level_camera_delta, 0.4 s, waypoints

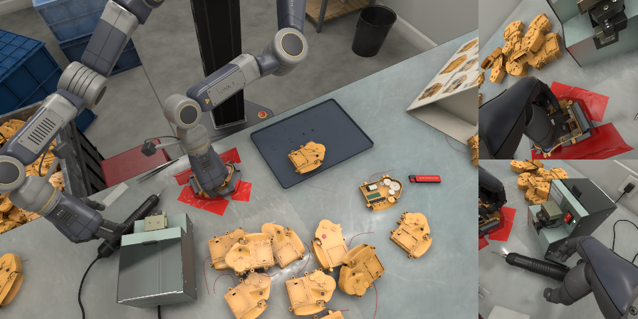R -338 656 235, 12 95 28, 73 10 -68, 60, tips 15 10 124, 23 84 125, 6 85 125, -10 40 66, -21 39 60. L -117 709 343, -7 98 17, -49 -18 86, 0, tips 18 -35 106, 19 -54 108, 7 -43 69, -10 -41 61, -22 -40 55. Base. Camera 738, -4 86 51, 100 4 0

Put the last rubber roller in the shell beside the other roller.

R500500500500500500501t500500500i501501500m500500500r500500500l500500500 L499506498500498501500t500498499i500502499m500500500r500500500l501501500 B500500500
